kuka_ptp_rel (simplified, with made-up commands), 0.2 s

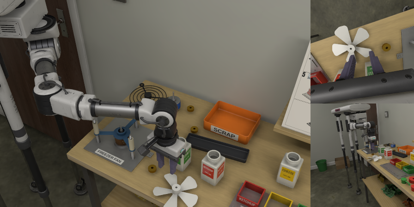R joints 69 95 -90 67 94 -92 -64, 759 -376 100, 0 -2 -100, -88 47 -1, 35. Torso joints 647. Base. Camera 883 -1124 998, -15 75 -64, 99 16 -5

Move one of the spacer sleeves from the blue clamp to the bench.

PTP_REL {A1 6.37, A2 1.01, A3 2.49, A4 12.55, A5 1.22, A6 -1.63, A7 5.02}
GRIP(31.7)
